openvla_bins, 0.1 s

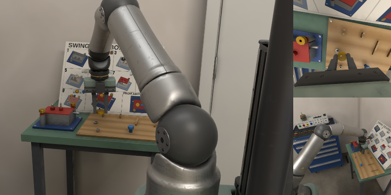R -170 45 1276, -2 95 30, 99 -3 16, 28. Base. Camera 502, 4 -95 -31

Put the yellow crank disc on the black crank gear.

123 126 128 128 142 133 43 128 128 128
